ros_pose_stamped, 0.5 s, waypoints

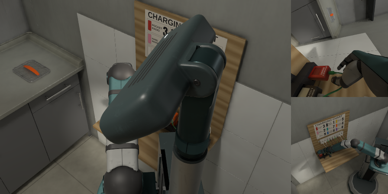R 43 -756 990, -42 -40 -82, 54 -83 13, 16, tips 15 25 124, 15 68 125, 6 44 74. Base. Camera 23 441 1989, -4 -74 -67, -100 6 0
pose: {position: {x: 0.0428, y: -0.7564, z: 0.9896}, orientation: {x: 0.919, y: 0.253, z: -0.266, w: 0.146}}
gripper: {position: 0.0158}
thumb: {thumb_x: 0.0152, thumb_y: 0.0252, thumb_z: 0.1241}
index: {index_x: 0.0148, index_y: 0.0685, index_z: 0.1255}
middle: {middle_x: 0.0064, middle_y: 0.0437, middle_z: 0.0742}
base: {forward: 0.0000, left: 0.0000, turn_left: 0.000}

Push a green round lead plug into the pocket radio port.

pose: {position: {x: 0.0567, y: -0.7438, z: 1.0169}, orientation: {x: 0.918, y: 0.258, z: -0.260, w: 0.150}}
gripper: {position: 0.0145}
thumb: {thumb_x: 0.0148, thumb_y: 0.0262, thumb_z: 0.1242}
index: {index_x: 0.0145, index_y: 0.0678, index_z: 0.1253}
middle: {middle_x: 0.0063, middle_y: 0.0439, middle_z: 0.0748}
